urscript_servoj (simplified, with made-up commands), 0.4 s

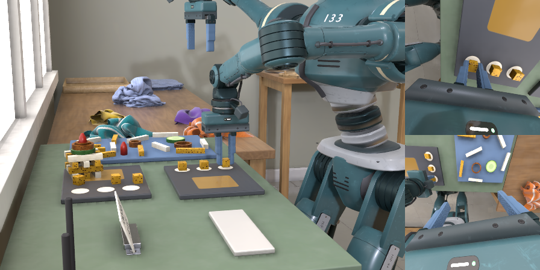R joints 0 115 29 128 -53 96 -134, 285 -304 304, 0 0 -100, 0 -100 0, 110. L joints 91 -1 -107 99 -91 73 -5, 325 -83 33, -1 0 -100, 97 -25 -1, 19. Torso joints 417. Base. Camera 999 1126 382, -44 -87 -20, -89 45 0
right: servoj([0.0070, 1.9991, 0.5070, 2.2284, -0.9207, 1.6708, -2.3379])
right: rq_move(0)
left: servoj([1.5838, -0.0242, -1.8694, 1.7249, -1.5939, 1.2720, -0.0795])
left: rq_move(211)
set_torso([0.417])
set_base([0.000, 0.000, 0.0000])

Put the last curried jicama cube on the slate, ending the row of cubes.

left: servoj([1.5794, -0.0258, -1.8756, 1.7258, -1.6051, 1.2643, -0.0739])
left: rq_move(216)
